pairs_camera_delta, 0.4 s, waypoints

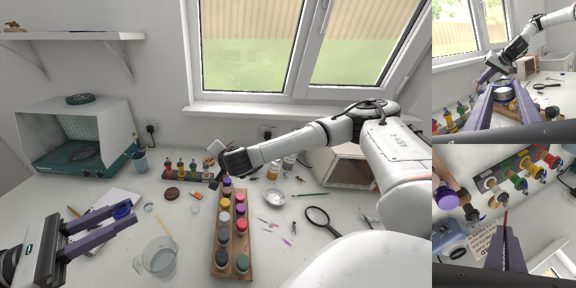R 2 49 649, -20 2 98, -72 -69 -13, 4. L -197 153 360, 82 -32 48, 57 46 -68, 36. Base. Head -35 34. Camera 580, 0 -83 -56

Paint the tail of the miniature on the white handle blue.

R: position x=+9 y=-9 z=-3 grip=-4 | L: position x=+0 y=+0 z=+0 rotation rx=-0.1 ry=-0.1 rz=+0.1 grip=-35 | base forward=+0 left=+0 turn_left=+0.0
